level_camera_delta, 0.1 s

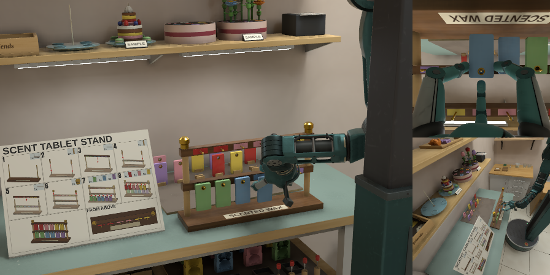R 158 542 1431, -28 49 83, -90 -44 -5, 44, tips 0 -33 152, 29 17 152, -20 12 149. Base. Camera 667, -1 28 96, 100 3 0

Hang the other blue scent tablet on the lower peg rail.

R497501509500500500485t500507498i491495497m500500500 B500500500
